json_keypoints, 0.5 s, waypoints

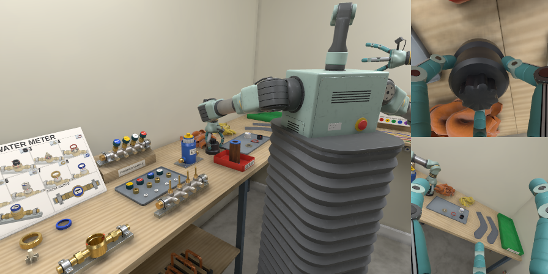R 304 -421 543, 76 65 -7, 65 -76 -1, 142, tips 0 -82 147, 71 41 147, -71 41 147. L 626 252 45, 0 0 -100, -78 63 0, 70, tips 0 42 146, 38 -22 146, -38 -21 146. Base. Camera -705 642 575, 92 -24 -33, -25 -97 0
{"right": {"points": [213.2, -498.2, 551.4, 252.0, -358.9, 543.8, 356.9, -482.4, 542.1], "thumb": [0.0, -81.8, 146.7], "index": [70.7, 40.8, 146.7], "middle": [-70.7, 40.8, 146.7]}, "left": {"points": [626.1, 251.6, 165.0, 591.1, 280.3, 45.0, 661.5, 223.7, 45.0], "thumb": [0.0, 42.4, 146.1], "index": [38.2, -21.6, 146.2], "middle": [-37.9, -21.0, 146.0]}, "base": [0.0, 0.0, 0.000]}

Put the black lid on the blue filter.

{"right": {"points": [212.9, -498.4, 551.4, 251.7, -359.0, 543.7, 356.6, -482.6, 542.2]}, "left": {"points": [625.6, 251.7, 185.9, 596.5, 275.7, 65.9, 655.3, 228.5, 65.9], "thumb": [0.0, 13.6, 136.3], "index": [1.0, -0.3, 129.6], "middle": [-0.9, -0.8, 129.4]}, "base": [0.2, 0.1, 0.000]}
